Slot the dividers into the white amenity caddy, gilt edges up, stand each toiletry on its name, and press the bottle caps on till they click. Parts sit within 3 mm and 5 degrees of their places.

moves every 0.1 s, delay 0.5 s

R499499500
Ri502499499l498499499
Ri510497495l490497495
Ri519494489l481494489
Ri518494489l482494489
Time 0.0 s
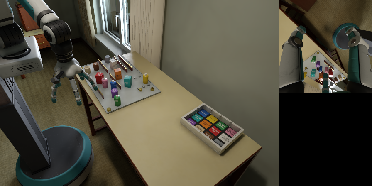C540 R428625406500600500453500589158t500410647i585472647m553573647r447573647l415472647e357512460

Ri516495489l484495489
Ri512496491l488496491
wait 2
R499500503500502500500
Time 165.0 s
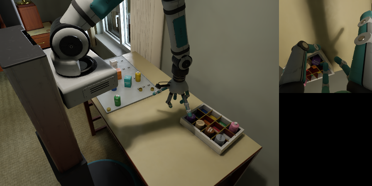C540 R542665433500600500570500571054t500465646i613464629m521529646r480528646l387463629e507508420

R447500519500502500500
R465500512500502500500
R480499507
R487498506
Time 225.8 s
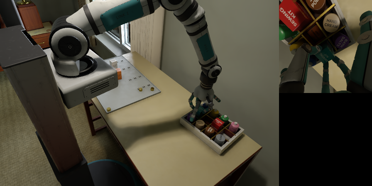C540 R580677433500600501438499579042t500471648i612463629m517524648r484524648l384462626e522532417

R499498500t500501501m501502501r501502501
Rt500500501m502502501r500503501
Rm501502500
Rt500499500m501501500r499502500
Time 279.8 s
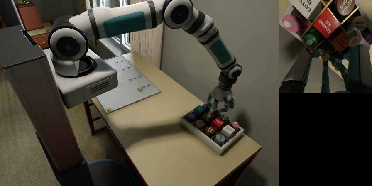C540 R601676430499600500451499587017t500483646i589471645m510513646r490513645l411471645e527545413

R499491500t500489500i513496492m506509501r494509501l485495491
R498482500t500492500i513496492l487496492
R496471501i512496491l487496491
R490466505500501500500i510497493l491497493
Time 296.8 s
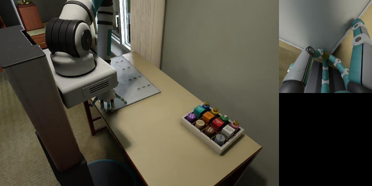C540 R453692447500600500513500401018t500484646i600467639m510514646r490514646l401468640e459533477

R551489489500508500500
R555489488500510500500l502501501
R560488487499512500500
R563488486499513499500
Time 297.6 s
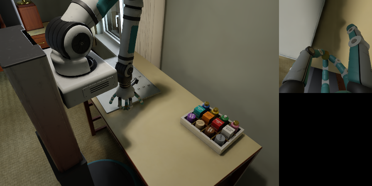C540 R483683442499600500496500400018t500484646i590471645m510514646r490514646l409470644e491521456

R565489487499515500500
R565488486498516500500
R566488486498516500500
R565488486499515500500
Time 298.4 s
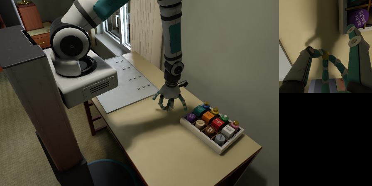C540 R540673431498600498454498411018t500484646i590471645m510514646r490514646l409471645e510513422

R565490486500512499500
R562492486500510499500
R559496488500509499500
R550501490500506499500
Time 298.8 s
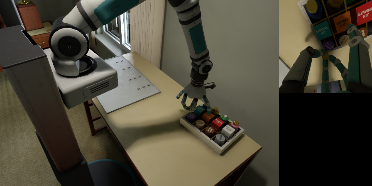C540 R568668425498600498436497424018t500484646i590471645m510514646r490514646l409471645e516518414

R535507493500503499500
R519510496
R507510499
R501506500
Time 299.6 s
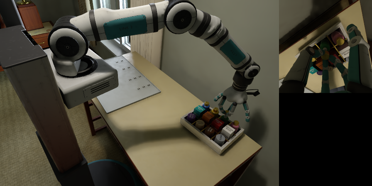C540 R610668417497600498421496439018t500484646i590471645m510514646r490514646l409471645e528547407

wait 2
R498499501
hold
R498499501
hold
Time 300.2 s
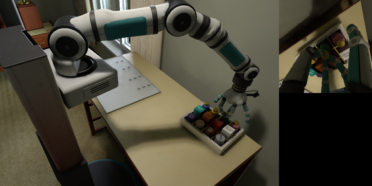C540 R610670417497600498421497439018t500484646i590471645m510514646r490514646l409471645e528549407

hold
R498500500499500499500
hold
R498500501
R499500500
R499500500t500521486m489482488r512485489l502500500
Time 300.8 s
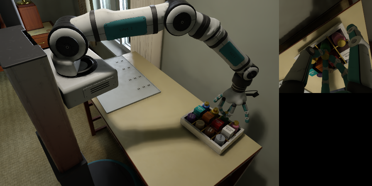C540 R610670418497600498421497439018t500484646i590471645m510514646r490514646l409471645e528549407

hold
hold
R498500500
R498502499500500499500
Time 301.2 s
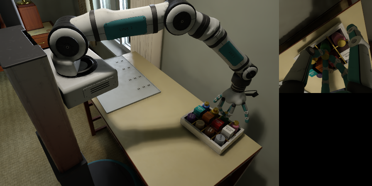C540 R610670418498600497421497439018t500484646i590471645m510514646r490514646l409471645e528548408

R499504499
R499505499
R499506500
R499506500
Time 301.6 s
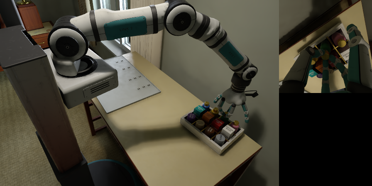C540 R610671418498600497421497439018t500484645i590471645m511514646r490514646l412471645e528549408

R498506500
R497507500
R496509500
R496510500
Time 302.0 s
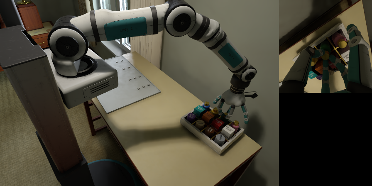C540 R609673418499600497421497439018t500484645i590471645m511514646r490514646l411471645e528550408

R496510499m487482488r510484490
R496511499t500520487m487483488r511484489
hold
hold
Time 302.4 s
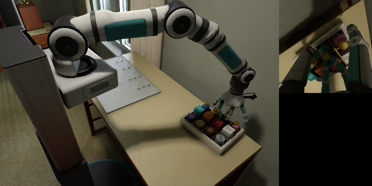C540 R610675418499600497421498439017t500484645i590471645m511514646r491514646l411471645e529551408

hold
R497504500t500511494m493491494r506492495
R499499501t500501500m500499500r500500501
R499499501t500499500m500501500r500501500
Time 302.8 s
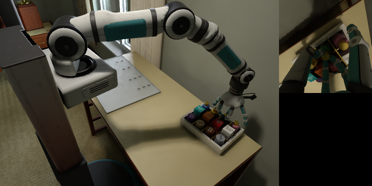C540 R610675418500600497421498439017t500484645i590471645m510514646r491514645l411471645e529552408

R498499500
Rt500499499m500500499r500500499
Ri502500499m500501499r499500499l498500499
Rt500495500i504499498m503505500r496504500l496499498
R499498500t500489501i513496492m506509500r493508501l486496493
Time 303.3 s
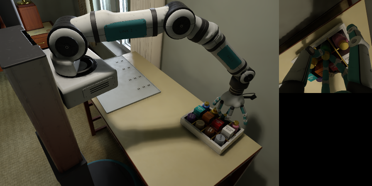C540 R610675418499600497421497439019t500483645i590471645m511515647r491515646l411471645e529552408

R499491500t500486501i513495492m507510500r492510501l486495492
R499482500t500487501i513496491m507510500r492510501l484495489
R498469500501500500500t500489500i511496491m507509500r493510500l489496491
R495459500t500489500i509497493m507509500r493510500l491497493
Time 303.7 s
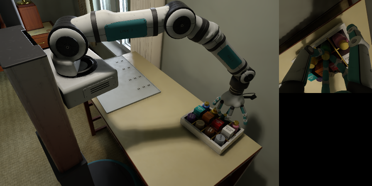C540 R609675418499600497421497439023t500481645i590471645m512516646r489516645l411471644e529552408

R485449501t500489500i506498495m507509500r493510500
R473446503501500500500t500489500i503499497m507510500r493510500
R462453505t500489500m507510500r493510500
R455466506t500489500m507510500r493510500
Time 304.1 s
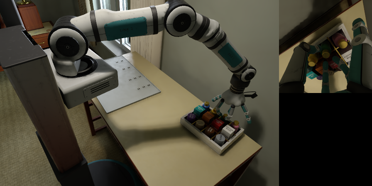C540 R609670418499600497421497439050t500466646i604466636m519527646r481526646l395466635e528545408

R460480505500500500500t500492500i502499498m506508500r494508500
R470489503501500500500i502499498
R481494502r498502500
R488496501i504499496
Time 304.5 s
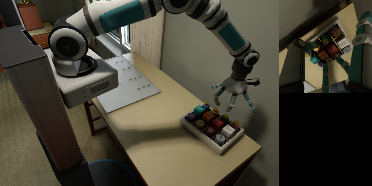C540 R602649419500600499421499439078t500452646i610464632m527538646r473538646l387463629e519522407

Rl500500499
R497499500i503499498
Rl499500499
Ri504499496
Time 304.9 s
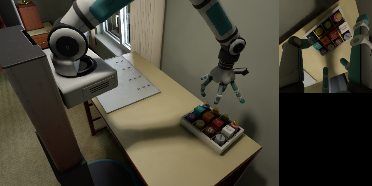C540 R588641421501600500421500439098t500443646i608465633m534546646r467546646l388463630e512511408

Rl498499498
Rl496499497
hold
Rl498499498
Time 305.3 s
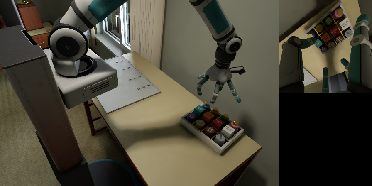C540 R585640421500600500421500439099t500443646i609465633m534547646r466547646l390464631e511509408

Rl499500499
hold
hold
hold
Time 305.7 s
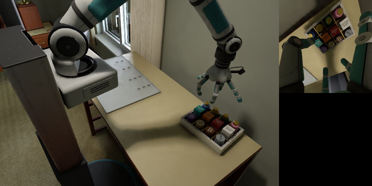C540 R585640421500600500421500439099t500443646i612464630m534547646r466547646l389464631e511509408

hold
hold
hold
hold
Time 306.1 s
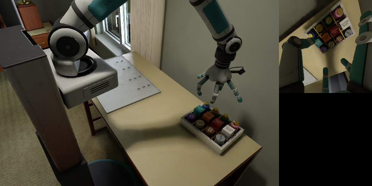C540 R585640421500600500421500439099t500443646i613464629m534547646r466547646l387463629e511509408

hold
hold
hold
hold
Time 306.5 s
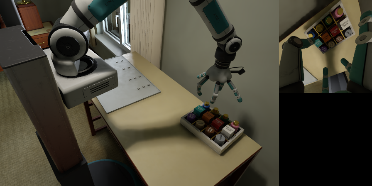C540 R585640421500600500421500439099t500443646i613464629m534547646r466547646l387464629e511509408

done
